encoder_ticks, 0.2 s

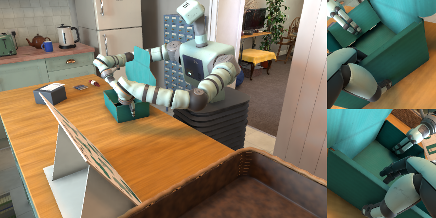R joints 78 50 -50 83 140 -91 -12, 531 -95 43, -21 8 -97, 6 100 7, 56, tips 13 9 105, 18 82 106, 4 73 105. L joints 77 44 -45 72 142 -109 -12, 544 123 25, -24 5 -97, 6 100 4, 3, tips 15 -36 101, 17 -51 105, 4 -52 103. Torso joints 175. Base. Camera 912 1093 522, -44 -80 -41, -88 48 -1
2932,2615,1481,2992,3635,1013,1917,56,13,9,105,18,82,106,4,73,105,2926,2553,1530,2871,3666,803,1911,3,15,-36,101,17,-51,105,4,-52,103,175,0,0,2048

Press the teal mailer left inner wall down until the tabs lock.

2920,2613,1484,2980,3643,1011,1902,51,13,14,105,18,78,106,4,68,105,2918,2551,1527,2867,3654,803,1904,0,18,-60,86,17,-25,93,4,-44,100,174,0,0,2048
